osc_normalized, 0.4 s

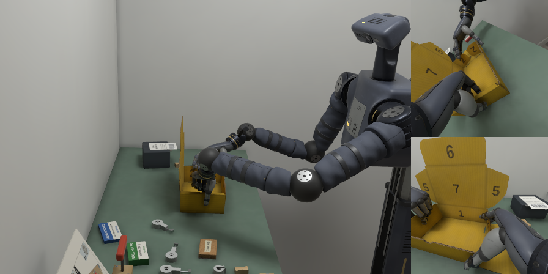R 589 -155 913, 21 63 -75, 98 -10 19, 96, tips 15 -16 121, 21 105 124, 5 109 124, -14 112 119, -28 107 100. L 612 57 901, 6 -1 -100, -2 100 -1, 6, tips 15 -29 125, 16 -57 125, 6 -43 69, -10 -40 64, -22 -39 58. Base. Camera 679 1526 1678, -4 -94 -35, -100 2 4

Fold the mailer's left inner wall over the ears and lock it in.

[0.000, 0.000, 0.000, 0.000, 0.000, 0.000, -1.00, 0.006, 0.004, 0.002, 0.000, 0.000, 0.000, 0.000, 0.000, 0.000, 0.003, -0.010, 0.002, 0.000, 0.000, 0.000, 0.002, 0.037, 0.008, 0.000, 0.000, 0.000, 1.00, 0.017, -0.153, -0.077, 0.033, 0.141, -0.083, -0.002, -0.002, -0.029, 0.001, -0.003, -0.027, 0.001, -0.003, -0.013, 0.000, 0.000, 0.000]
